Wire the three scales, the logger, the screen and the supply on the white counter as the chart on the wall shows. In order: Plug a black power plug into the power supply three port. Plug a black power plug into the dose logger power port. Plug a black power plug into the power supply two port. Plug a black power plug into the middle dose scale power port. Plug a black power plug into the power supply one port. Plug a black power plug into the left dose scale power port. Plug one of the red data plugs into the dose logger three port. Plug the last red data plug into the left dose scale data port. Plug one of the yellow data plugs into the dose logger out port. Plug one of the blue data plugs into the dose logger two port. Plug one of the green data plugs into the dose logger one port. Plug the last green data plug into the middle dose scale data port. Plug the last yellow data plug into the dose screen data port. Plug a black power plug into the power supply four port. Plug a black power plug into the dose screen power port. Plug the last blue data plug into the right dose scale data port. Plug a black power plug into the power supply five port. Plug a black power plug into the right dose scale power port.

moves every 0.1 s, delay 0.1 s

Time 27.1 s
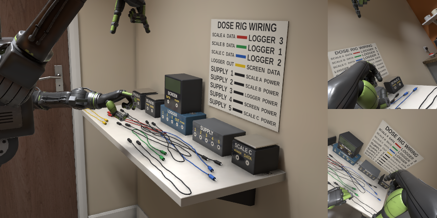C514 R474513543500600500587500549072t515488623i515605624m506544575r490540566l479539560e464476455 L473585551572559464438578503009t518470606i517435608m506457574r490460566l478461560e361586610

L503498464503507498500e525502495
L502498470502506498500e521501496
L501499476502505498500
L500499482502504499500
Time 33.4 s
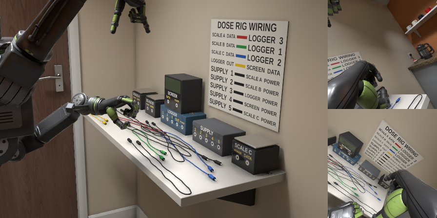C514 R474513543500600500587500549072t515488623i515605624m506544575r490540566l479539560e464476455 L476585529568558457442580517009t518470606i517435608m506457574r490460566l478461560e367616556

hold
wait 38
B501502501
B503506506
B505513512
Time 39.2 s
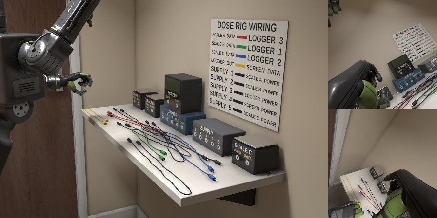C514 R401513671500600500550500586072t515488623i515605624m506544575r490540566l479539560e440475585 L410585660581558498442580485009t518470606i517435608m506457574r490460566l478461560e306616625

B521556549
B519552545
B517547540
B515541536
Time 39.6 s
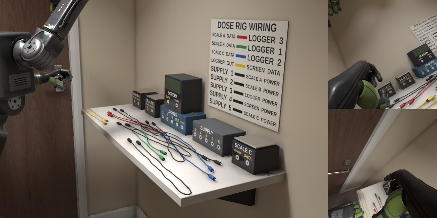C514 R370513698500600500537500593072t515488623i515605624m506544575r490540566l479539560e421475619 L380585688581558509445580477009t518470606i517435608m506457574r490460566l478461560e282616638

B514534530
B511528525
B508521518
B506514512
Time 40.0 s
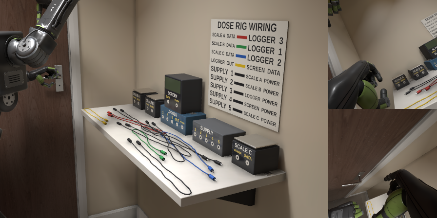C514 R350513711500600500529500596072t515488623i515605624m506544575r490540566l479539560e406475639 L361585703580558516447580472009t518470606i517435608m506457574r490460566l478461560e266616645

B503506506
hold
hold
hold
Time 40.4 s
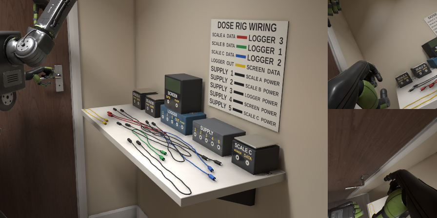C514 R346513713500600500527500596072t515488623i515605624m506544575r490540566l479539560e402476644 L358585705579558518447580471009t518470606i517435608m506457574r490460566l478461560e262616646

hold
hold
hold
hold
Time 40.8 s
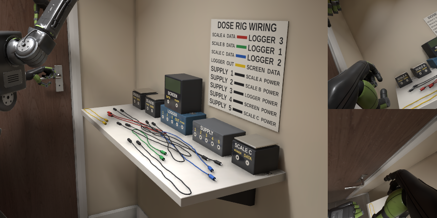C514 R347513713500600500527500596072t515488623i515605624m506544575r490540566l479539560e402476644 L358585705579558518447580471009t518470606i517435608m506457574r490460566l478461560e262616647

R500499498500500501500
R499501498500501504500
R498504498499502508500
R497507499497503514500
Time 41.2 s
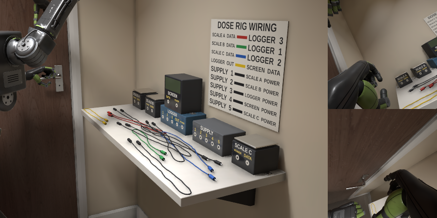C514 R346513713496600500528501596072t515488623i515605624m506544575r490540566l479539560e403476644 L358585705579558518447580471009t518470606i517435608m506457574r490460566l478461560e262616647

R495508499496504519500e517510500 L500499499
R494509498495506524500e520512497
R493509497494509530500e525517497
R493507496492511535500e530522497
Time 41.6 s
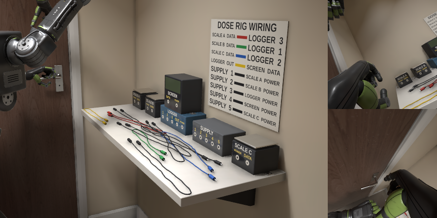C514 R343517713465593494533518593072t515488623i515605624m506544575r490540566l479539560e410480644 L358585705579558518447580471009t518470606i517435608m506457574r490460566l478461560e262616647

R494503497489514539500e532525496
R497498498486517543500e534530493
R502493500483520547500
R509489502479523550500e535537485
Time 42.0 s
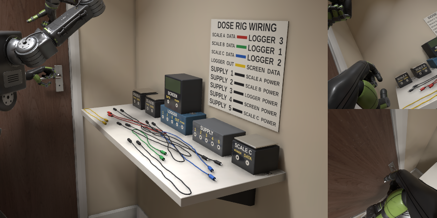C514 R339517712416554494530555578072t515488623i515605624m506544575r490540566l479539560e423491642 L358585705579559518447580471009t518470606i517435608m506457574r490460566l478461560e262616646

R519486506476525553500e533537480
R531485509473528555500
R545488513470529557500
R559493515468530559500
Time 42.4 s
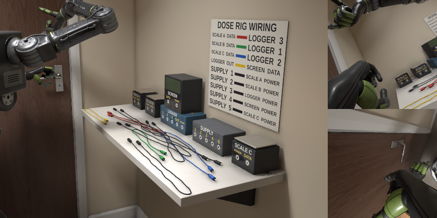C514 R350508717405480526493591542072t515488623i515605624m506544575r490540566l479539560e438507634 L358585705579558518447580471009t518470606i517435608m506457574r490460566l478461560e262616646

R571503514466531561500
R581515511466532562500
R590529505466533563500
R593544495467533563500
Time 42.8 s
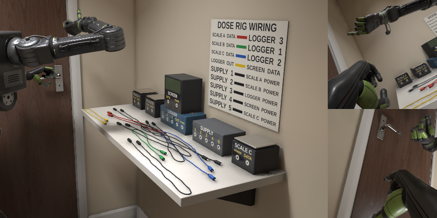C514 R386511726471448580426566517072t515488623i515605624m506544575r490540566l479539560e448525617 L358585705579559518447580471009t518470606i517435608m506457574r490460566l478461560e262616646

R591557483469534563500
R587567470471536563500
R579573457474536561500
R567574446478537559500
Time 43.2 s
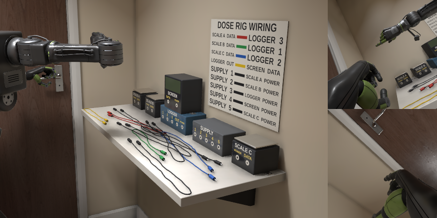C514 R429540717547503588412496547072t515488623i515605624m506544575r490540566l479539560e449537594 L358585705579559518447580471009t518470606i517435608m506457574r490460566l478461560e262616647

R554572437481537557500
R540567433484537555500
R528558433488536551500
R518549437492535546500
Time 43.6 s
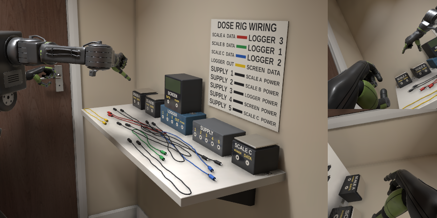C514 R452573688553571547473462588072t515488623i515605624m506544575r490540566l479539560e442538572 L358585705579559518447580471009t518470606i517435608m506457574r490460566l478461560e262616647

R510540442495534541500
R505531448497531536500
R502524455498529532500
R500519462499526527500
